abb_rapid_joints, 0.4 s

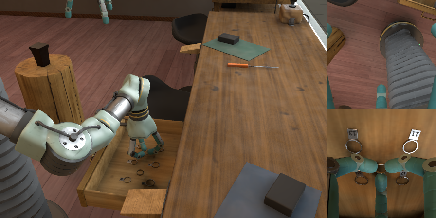R joints 44 37 -52 84 86 -112 56, 528 -295 11, 5 -6 -100, 96 26 3, 14, tips 0 -15 131, 12 7 132, -14 7 132. L joints 111 5 -93 69 -111 120 -66, 531 -19 400, 0 0 -100, 0 -100 0, 142, tips 0 82 147, 71 -41 147, -71 -41 147. Torso joints 343. Camera 190 -926 670, 45 69 -56, 83 -56 -2
T_ROB_R: MoveAbsJ [44.3,36.7,-51.5,84.1,86.2,-111.8,55.6], vmax, fine, tool0;
T_ROB_R: g_MoveTo 14.0;
T_ROB_R: Set_thumb [0.0,-15.3,131.3];
T_ROB_R: Set_index [12.5,7.0,131.9];
T_ROB_R: Set_middle [-13.6,7.2,132.2];
T_ROB_L: MoveAbsJ [111.4,5.0,-92.6,68.9,-110.6,119.6,-65.9], vmax, fine, tool0;
T_ROB_L: g_MoveTo 142.1;
T_ROB_L: Set_thumb [0.0,82.0,146.6];
T_ROB_L: Set_index [71.1,-41.1,146.5];
T_ROB_L: Set_middle [-71.1,-41.0,146.5];
Set_torso [342.5];

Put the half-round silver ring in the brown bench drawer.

T_ROB_R: MoveAbsJ [43.3,36.0,-51.4,82.6,84.0,-109.6,53.7], vmax, fine, tool0;
T_ROB_R: g_MoveTo 0.0;
T_ROB_R: Set_thumb [0.0,-13.5,130.4];
T_ROB_R: Set_index [9.0,5.4,129.6];
T_ROB_R: Set_middle [-9.1,4.9,129.3];
